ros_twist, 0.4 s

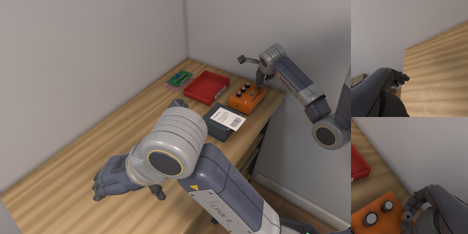R 290 -516 75, 0 0 -100, -4 -100 0, 17, tips 16 32 124, 23 65 125, 6 63 125, -9 40 62, -21 39 56. L 552 155 277, 0 0 -100, -100 0 0, 96, tips 15 12 123, 21 -106 124, 4 -106 125, -13 -107 122, -28 -104 102. Base. Camera 375 325 697, 26 -66 -71, -96 -28 -9

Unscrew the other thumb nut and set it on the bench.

right_twist: {linear: {x: -0.001, y: 0.000, z: 0.001}, angular: {x: 0.00, y: 0.02, z: 1.68}}
right_gripper: {position: 0.002}
right_thumb: {thumb_x: 0.000, thumb_y: 0.012, thumb_z: -0.006}
right_index: {index_x: -0.001, index_y: -0.005, index_z: -0.002}
right_middle: {middle_x: 0.000, middle_y: -0.004, middle_z: -0.001}
right_ring: {ring_x: -0.002, ring_y: 0.000, ring_z: -0.007}
right_little: {little_x: -0.001, little_y: 0.003, little_z: -0.006}
left_twist: {linear: {x: 0.000, y: -0.001, z: 0.000}, angular: {x: 0.00, y: 0.00, z: 0.00}}
left_gripper: {position: 0.096}
left_thumb: {thumb_x: 0.000, thumb_y: 0.000, thumb_z: 0.000}
left_index: {index_x: 0.000, index_y: 0.000, index_z: 0.000}
left_middle: {middle_x: 0.000, middle_y: 0.000, middle_z: 0.000}
left_ring: {ring_x: 0.000, ring_y: 0.000, ring_z: 0.000}
left_little: {little_x: 0.000, little_y: 0.000, little_z: 0.000}
cmd_vel: {linear: {x: 0.000, y: 0.000}, angular: {z: 0.000}}
